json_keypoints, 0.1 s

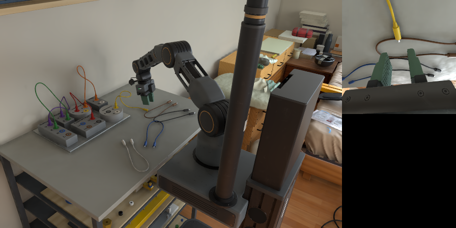R 561 -231 66, -20 -3 -98, 12 -99 1, 31. Base. Camera -283 806 772, 48 -72 -50, -82 -58 4
{"arm": {"points": [586.0, -227.3, 183.3, 558.4, -205.5, 65.8, 564.5, -256.3, 66.1]}, "base": [0.0, 0.0, 0.000]}

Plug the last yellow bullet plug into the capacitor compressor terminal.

{"arm": {"points": [587.3, -227.3, 178.6, 559.9, -205.6, 61.0, 565.9, -256.4, 61.4]}}
